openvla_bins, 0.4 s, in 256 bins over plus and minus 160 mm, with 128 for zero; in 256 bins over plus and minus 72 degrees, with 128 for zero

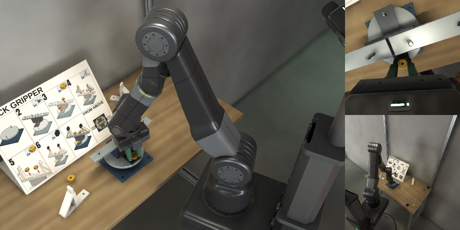R -134 138 1350, 0 71 71, 85 -37 37, 24. Base. Camera 1131, 0 -70 -71

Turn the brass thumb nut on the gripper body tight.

128 128 128 128 143 144 0 128 128 128
